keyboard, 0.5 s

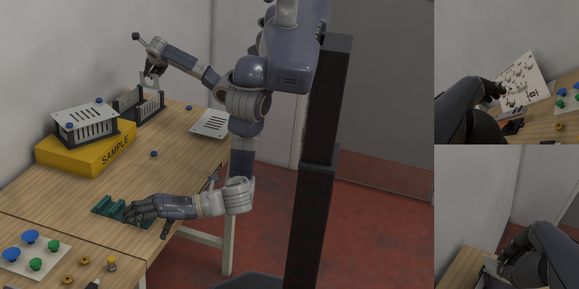R -247 1009 2111, -45 87 19, 40 1 92, 0, tips 15 41 125, 21 54 126, 4 53 125, -12 47 122, -26 50 110. L -143 933 1090, -64 77 -5, 76 64 7, 96, tips 15 12 123, 21 -106 124, 4 -106 125, -13 -107 122, -28 -104 102. Base. Camera 2009, 2 54 84, 100 -4 0

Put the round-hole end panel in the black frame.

R> d3 f3 s2 i1 j3 thumb 0 1 0 little -2 1 -1
